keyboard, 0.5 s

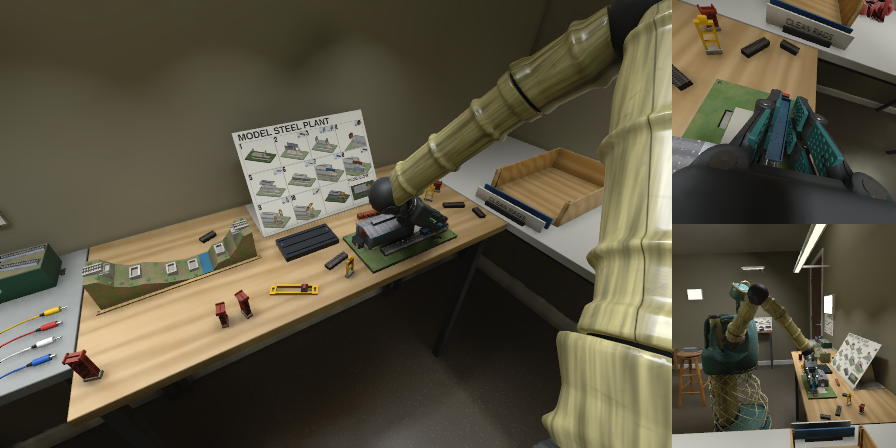R 279 514 683, 70 60 38, 48 0 -88, 18. Base. Head -22 38. Camera 573, 0 61 79, 100 0 0

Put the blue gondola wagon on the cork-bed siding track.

> w1 z16
